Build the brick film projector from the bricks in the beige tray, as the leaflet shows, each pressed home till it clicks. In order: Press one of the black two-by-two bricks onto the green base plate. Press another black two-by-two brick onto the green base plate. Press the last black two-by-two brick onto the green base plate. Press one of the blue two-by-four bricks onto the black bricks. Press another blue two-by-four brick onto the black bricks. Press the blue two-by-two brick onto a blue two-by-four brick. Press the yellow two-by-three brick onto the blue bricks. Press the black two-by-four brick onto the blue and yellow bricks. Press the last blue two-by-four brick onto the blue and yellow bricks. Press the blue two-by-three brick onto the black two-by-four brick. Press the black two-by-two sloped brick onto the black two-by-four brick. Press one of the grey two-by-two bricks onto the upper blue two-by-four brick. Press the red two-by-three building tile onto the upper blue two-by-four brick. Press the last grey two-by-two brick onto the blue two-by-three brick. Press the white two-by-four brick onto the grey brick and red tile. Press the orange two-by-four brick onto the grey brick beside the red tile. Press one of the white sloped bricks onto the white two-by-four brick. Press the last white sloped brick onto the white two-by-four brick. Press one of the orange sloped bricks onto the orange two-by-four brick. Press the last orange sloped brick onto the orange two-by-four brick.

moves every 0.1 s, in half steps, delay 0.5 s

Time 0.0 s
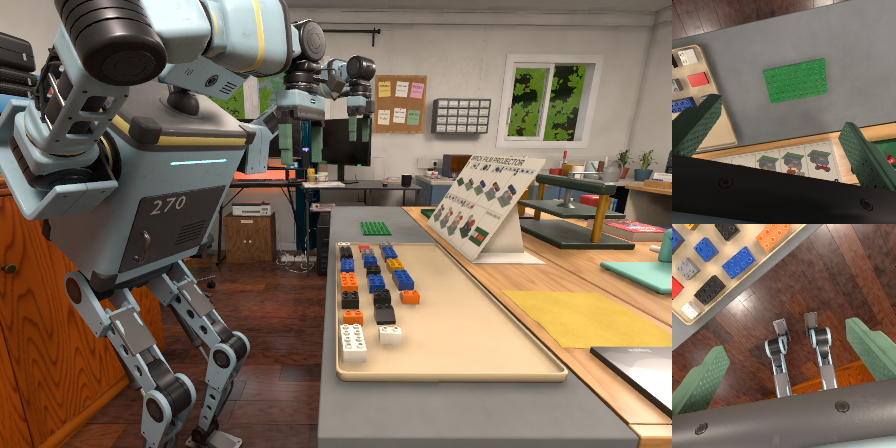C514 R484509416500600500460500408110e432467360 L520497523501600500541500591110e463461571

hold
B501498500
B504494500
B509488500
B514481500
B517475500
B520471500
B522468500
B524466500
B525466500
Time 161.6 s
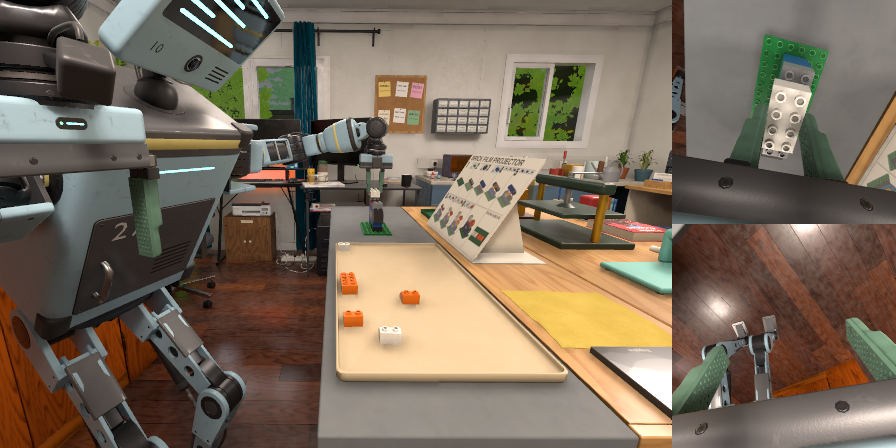C514 R450526308500600500460501409110e385490270 L536542537499600501600501501030e462505544

L501500498
hold
L500504500
L500508500
L500510500
L500508500
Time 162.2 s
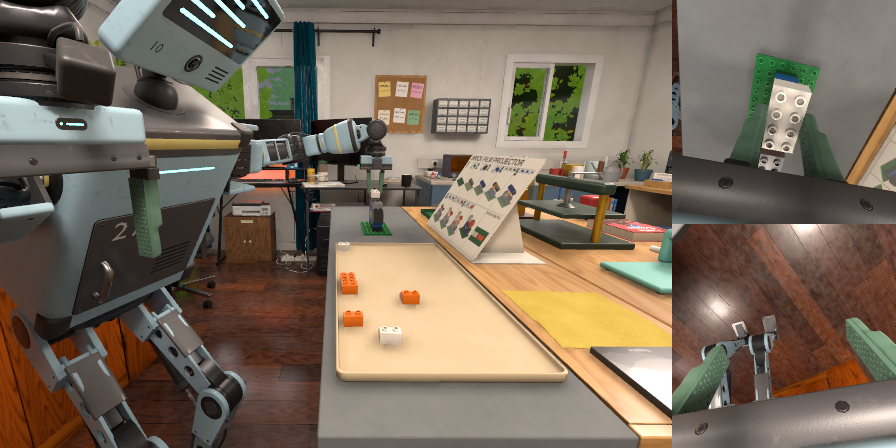C514 R450526308500600500460500409110e385490270 L537542540500600501600500501030e462505544

L500506500
hold
hold
L500512500
L499520502
L500524503
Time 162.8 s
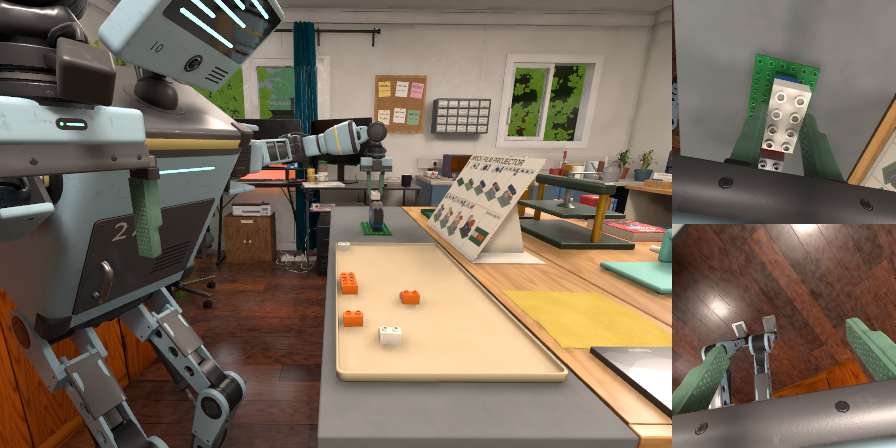C514 R450526308500600500460500409110e385490270 L537544540500600501600500501030e461505544

L500526503
hold
hold
L500514500
L500502500500500503515
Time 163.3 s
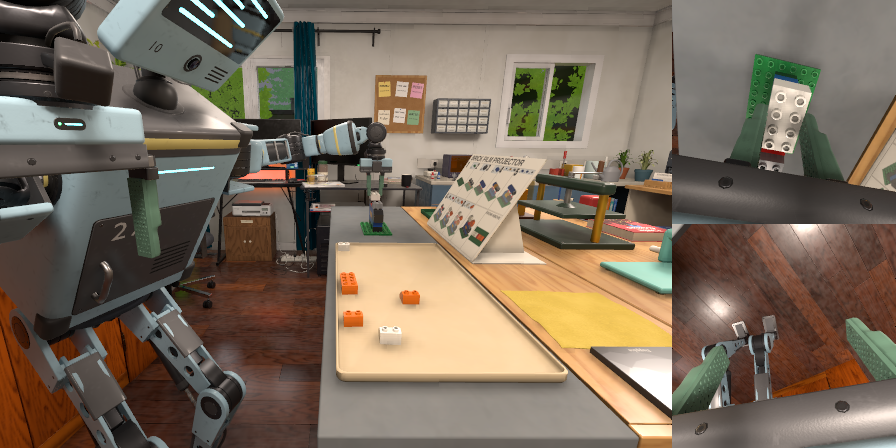C514 R450526308500600501460501409110e385490270 L537545540501600501600499501030e461505544

L500500500
hold
hold
hold
hold
L500484500
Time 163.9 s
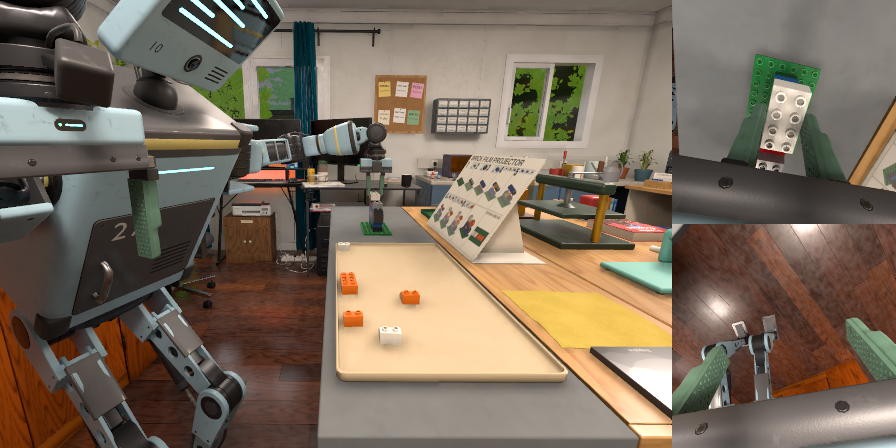C514 R451526308500600500460500409110e386490270 L537545541500600501600500501045e461505544

L498470496
L496466476
L490470454
L484480426500498500500
L481494405
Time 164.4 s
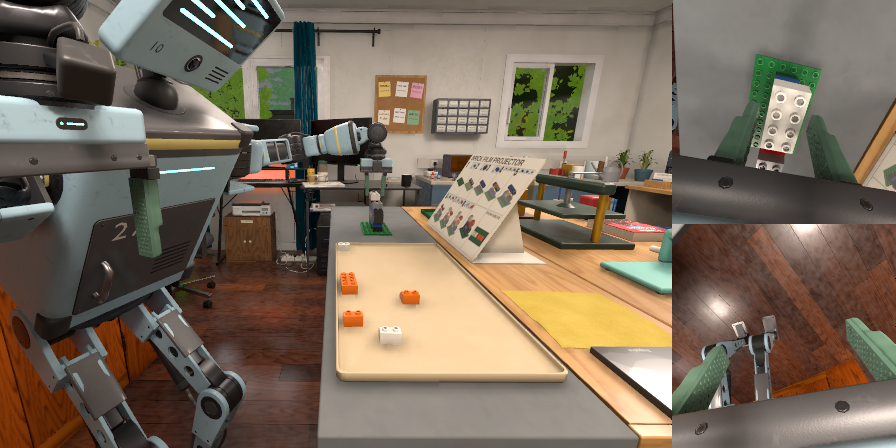C514 R451526308500600500460500409110e385490270 L537544540499600501600501501045e462505544

L480500397
L478504396
L476508395
L478510396
L480514397499498502500
